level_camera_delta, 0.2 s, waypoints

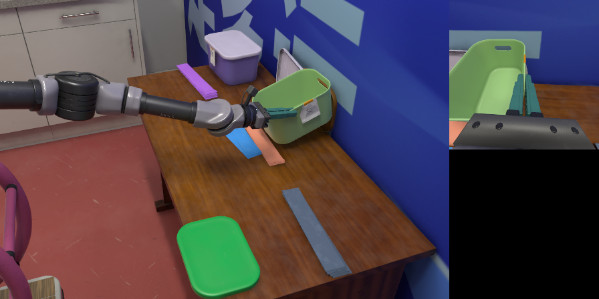R 197 730 1187, 91 17 39, 38 9 -92, 4. Camera 1626, 0 59 81, 100 1 0

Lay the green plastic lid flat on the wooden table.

R511498470500501499496
